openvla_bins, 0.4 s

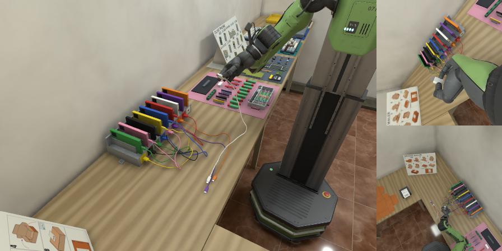R 121 -168 879, -60 70 -38, -38 17 91, 4, tips 18 33 107, 19 59 108, 7 45 63, -10 43 56. Base. Camera 789, -2 -78 -63

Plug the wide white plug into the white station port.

147 143 187 164 140 114 0 128 121 133 127 134 133 128 128 127 128 128 127 128 128 128
